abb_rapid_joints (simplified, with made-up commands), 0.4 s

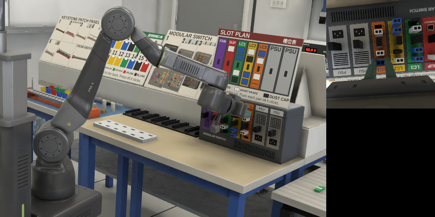R joints 57 33 75 80 43 -95, 523 -470 157, 92 -20 -34, 21 98 0, 18. Torso joints 286. Base. Camera -1107 -1046 574, 85 47 -24, 50 -86 7
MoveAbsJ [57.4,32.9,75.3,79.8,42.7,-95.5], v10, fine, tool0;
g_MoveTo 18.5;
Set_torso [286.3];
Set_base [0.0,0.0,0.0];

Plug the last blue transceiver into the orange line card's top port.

MoveAbsJ [56.4,33.8,74.0,79.9,41.8,-94.9], v30, fine, tool0;
g_MoveTo 0.4;
Set_base [0.2,-0.1,0.0];
